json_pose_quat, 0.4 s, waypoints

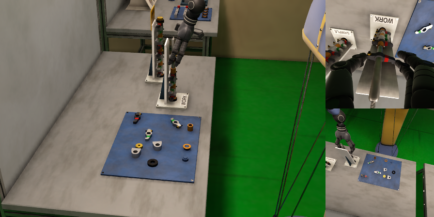R 631 -491 246, 35 -8 -93, 8 99 -6, 81, tips 0 -47 181, 15 57 178, -15 55 183. Base. Camera 667 1321 1022, 1 -86 -51, -100 -1 0
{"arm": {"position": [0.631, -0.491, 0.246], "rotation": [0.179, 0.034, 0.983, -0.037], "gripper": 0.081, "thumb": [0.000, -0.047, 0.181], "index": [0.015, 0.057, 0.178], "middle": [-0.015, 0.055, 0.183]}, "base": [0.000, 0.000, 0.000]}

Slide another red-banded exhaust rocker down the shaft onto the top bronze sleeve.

{"arm": {"position": [0.630, -0.491, 0.205], "rotation": [0.199, 0.035, 0.979, -0.035], "gripper": 0.066, "thumb": [0.000, -0.040, 0.181], "middle": [-0.015, 0.044, 0.183]}}
